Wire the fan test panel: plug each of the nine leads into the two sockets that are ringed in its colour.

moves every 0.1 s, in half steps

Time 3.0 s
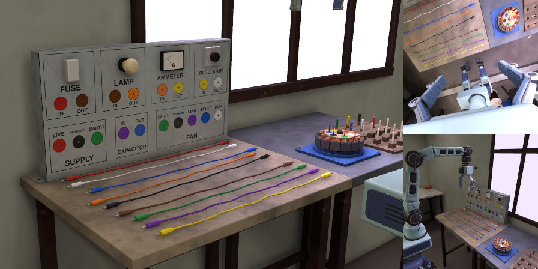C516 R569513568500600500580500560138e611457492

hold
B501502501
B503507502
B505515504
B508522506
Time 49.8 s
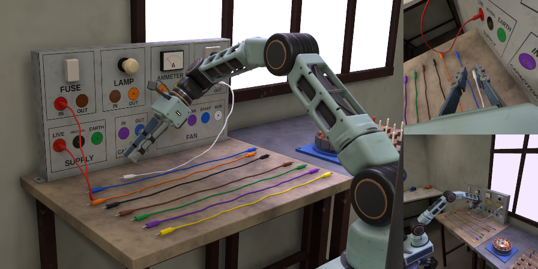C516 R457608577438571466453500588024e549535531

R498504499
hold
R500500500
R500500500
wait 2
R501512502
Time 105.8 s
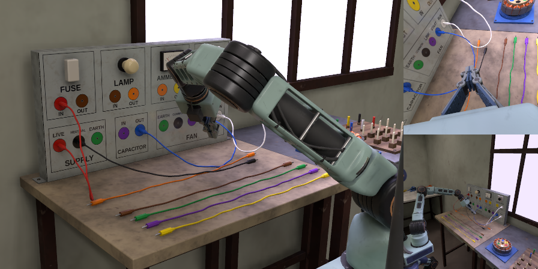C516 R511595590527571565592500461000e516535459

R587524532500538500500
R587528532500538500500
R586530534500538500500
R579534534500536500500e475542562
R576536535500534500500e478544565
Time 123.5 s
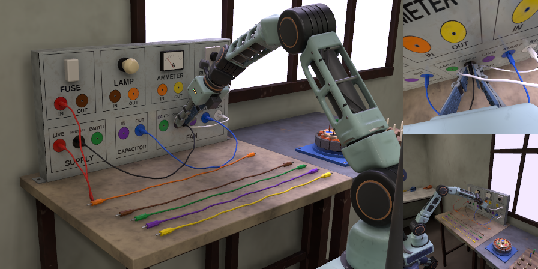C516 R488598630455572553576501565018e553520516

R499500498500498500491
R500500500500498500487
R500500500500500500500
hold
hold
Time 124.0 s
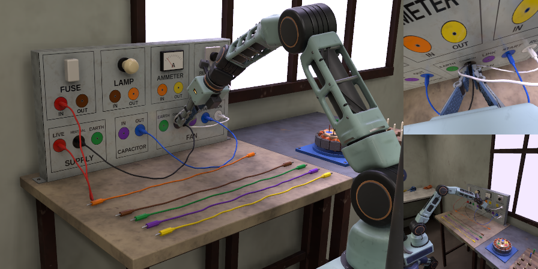C516 R488598630455572552576500565011e553520516

hold
hold
hold
R500500500503500503500
R500502500
R499500502502498501500
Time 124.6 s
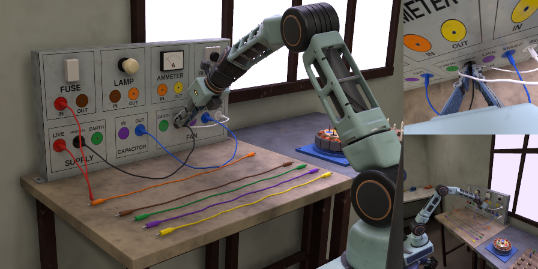C516 R488598630454571553576501565010e555519516

R495500506
R492500509501500502500
R489500512
R486500515
R484500517
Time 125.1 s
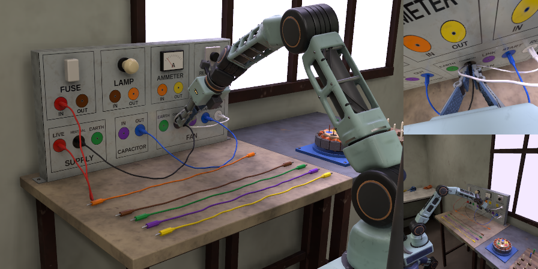C516 R488598630454572552575501566010e554520517

R481500520
R478500523
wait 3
R484500515
R484502515
hold
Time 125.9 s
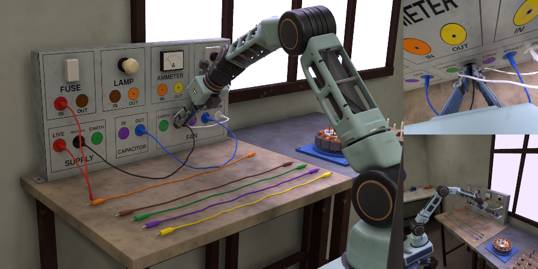C516 R487598631454572552576501566011e553521518

R484502517
R484500517
hold
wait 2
R492500507
R498502501
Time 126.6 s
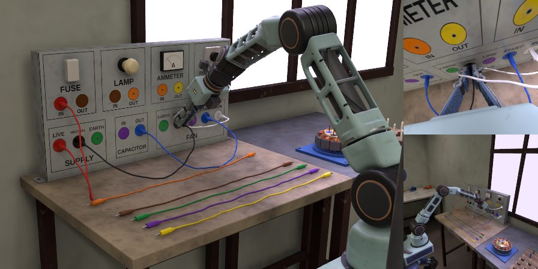C516 R487598631453571553576501565011e554521518

R499502498
hold
hold
R498500501500500500510
R498500501500500500507
hold
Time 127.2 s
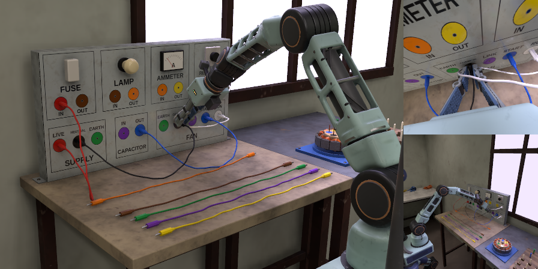C516 R487598631453570554576501565018e554520517

hold
R501500498
R506500492
R512500486
R516498483
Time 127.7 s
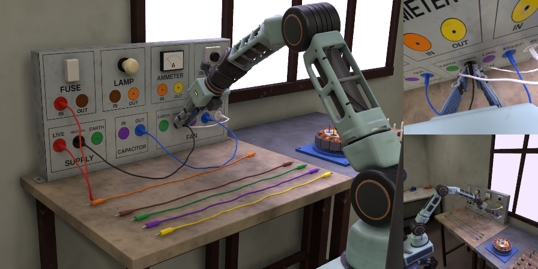C516 R488598630453570554576501565018e556519516

R514500483
R507500489
hold
hold
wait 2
R500500500500500500482
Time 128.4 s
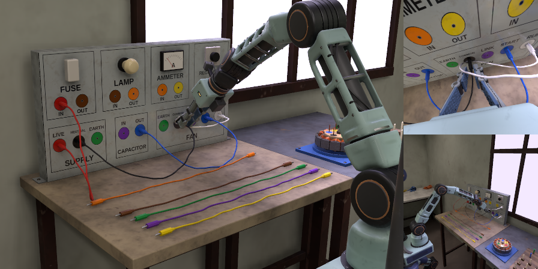C516 R490598627453570554576501565018e558517515

hold
hold
hold
hold
hold
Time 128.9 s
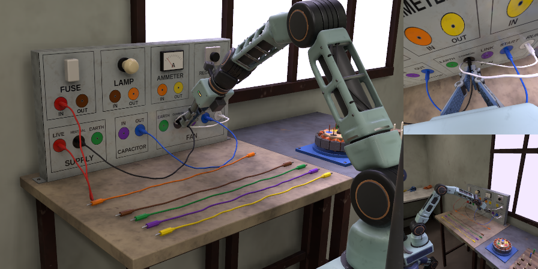C516 R491598627453570554576501565005e558517515

hold
hold
R496500501
R495500504
R492498507
R490498509
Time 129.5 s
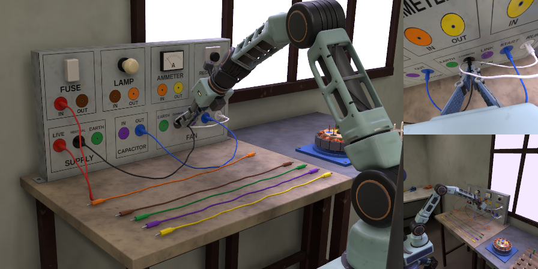C516 R491598627453571553576501565005e557517515

R487498512
R486498515
R482498518
R481498520
R478498523
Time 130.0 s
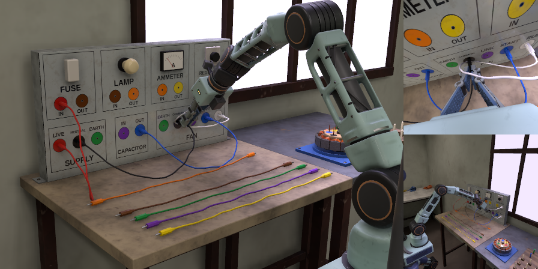C516 R491598627454572552576501566005e556518516

R476496524
hold
R476496524
R476494524
hold
hold
R476496524
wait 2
R487496512
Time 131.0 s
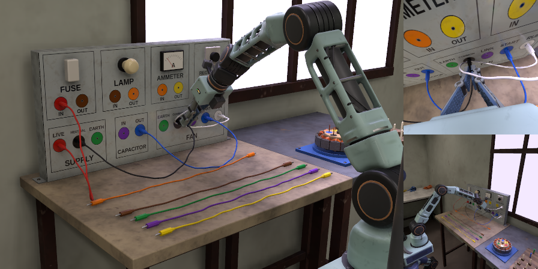C516 R490598628455573551576501565005e555519516

R496498501
R498498499
hold
hold
R496496501500500500512
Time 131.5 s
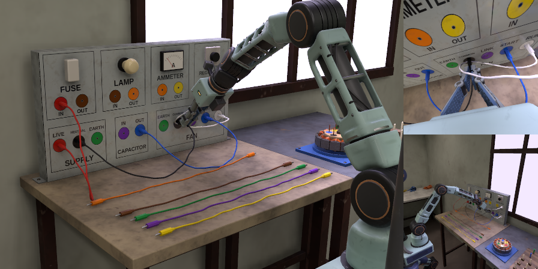C516 R491598627453570554576501565005e557517515

hold
hold
hold
hold
R497502505
R493502511
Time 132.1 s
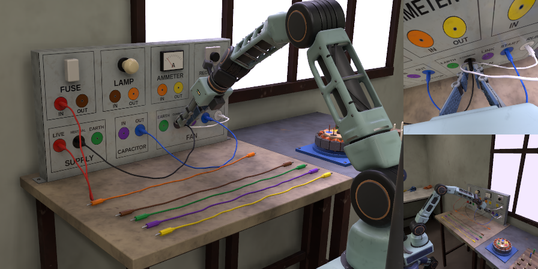C516 R490597628453570554576501565018e557517515

R490502514
R489498512
hold
R499500502
hold
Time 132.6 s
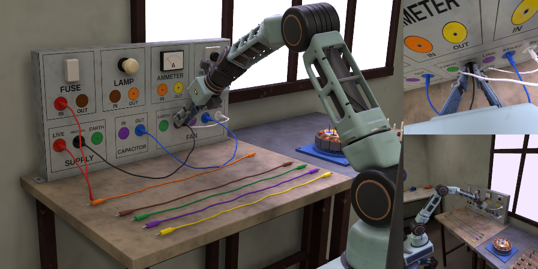C516 R488598630453570554576501565018e555519517

hold
R500500500500500500491
R500500500500500500491
R500500500500500500491
R500500500500500500488
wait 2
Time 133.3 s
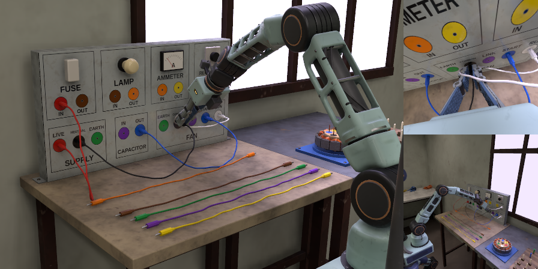C516 R488598630453570554576501565011e555519517

hold
hold
hold
hold
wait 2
R501500498
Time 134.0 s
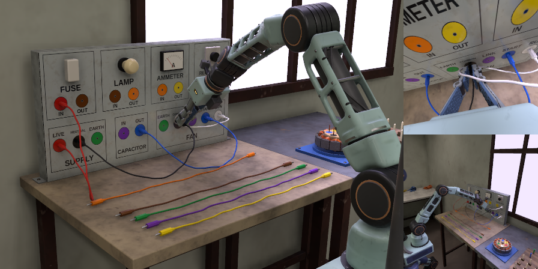C516 R488598630453570554576501565011e555519517

R503500495
R509500489
R515500481
R524500470
R529498464
